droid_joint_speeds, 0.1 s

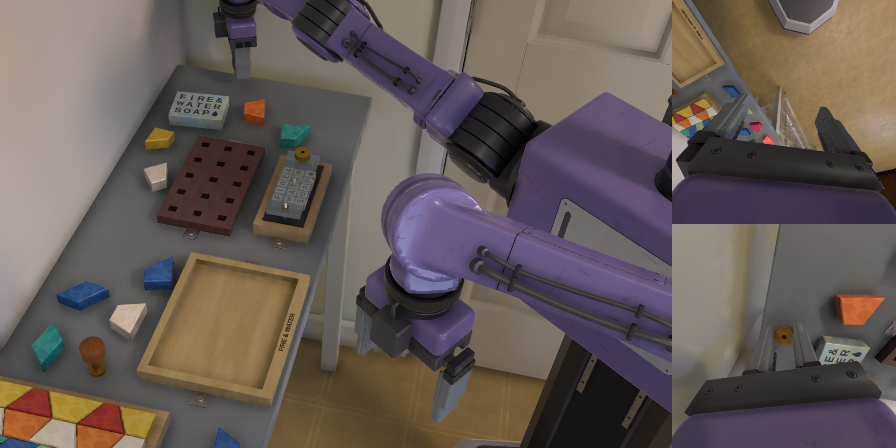R joints 145 74 -96 39 68 -87 -52, 18 -853 44, -1 0 -100, 49 87 0, 26. L joints 132 5 76 82 99 108 -143, 418 -69 280, 0 0 -100, 0 100 0, 94. Torso joints 728. Camera 821 213 973, -50 -49 -71, -73 68 5

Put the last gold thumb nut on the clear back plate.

[-0.31, -1.12, 0.16, 1.60, 0.10, 0.38, -1.65, 1.00, 0.01, -0.01, 0.00, -0.01, 0.00, 0.01, -0.01, 0.00, -0.005]
